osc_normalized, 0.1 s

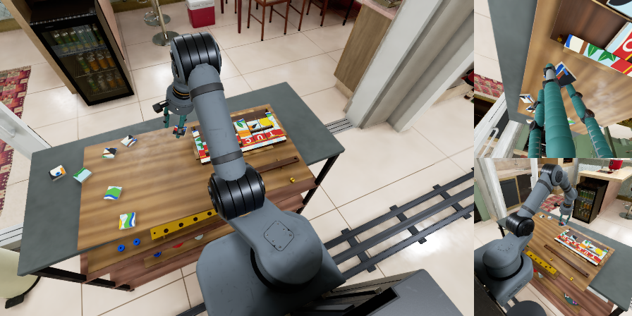R 672 128 88, 18 28 -94, -48 -81 -33, 58. Base. Camera 6 140 767, 52 -22 -82, -39 -92 0

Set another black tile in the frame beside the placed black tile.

[0.015, -0.160, 0.000, 0.006, -0.003, 0.117, 0.21, 0.000, 0.000, 0.000]
